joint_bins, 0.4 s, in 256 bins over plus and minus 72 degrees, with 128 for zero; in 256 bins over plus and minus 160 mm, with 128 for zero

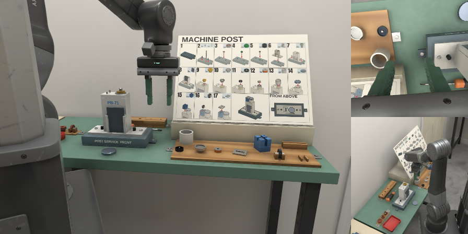R joints 62 15 105 0 60 -30, 168 -336 145, 1 1 -100, 52 85 1, 44. Torso joints 384. Camera -490 -96 303, 88 -39 -28, -40 -91 -1

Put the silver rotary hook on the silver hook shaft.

148 145 123 128 116 108 103 128
